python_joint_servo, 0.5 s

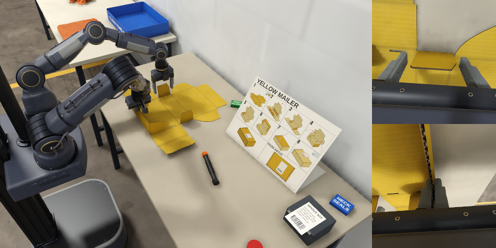R joints -1 54 22 99 -26 30 -54, 459 33 56, -1 42 -91, -100 -2 0, 3. L joints 0 70 15 48 -36 69 -68, 651 135 52, 0 0 -100, 100 1 0, 88. Torso joints 505. Base. Camera 132 -1071 972, 36 65 -67, 88 -48 0
right.servo_j([-0.025, 0.951, 0.385, 1.727, -0.457, 0.528, -0.935])
right.gripper.move(0.003)
left.servo_j([-0.003, 1.219, 0.259, 0.842, -0.637, 1.208, -1.195])
left.gripper.move(0.088)
torso.move(0.505)
base.move(0.000, 0.000, 0.000)

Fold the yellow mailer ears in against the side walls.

right.servo_j([-0.026, 0.964, 0.376, 1.726, -0.462, 0.515, -0.932])
right.gripper.move(0.000)
left.servo_j([0.011, 1.073, 0.291, 1.059, -0.661, 1.169, -1.113])
torso.move(0.504)
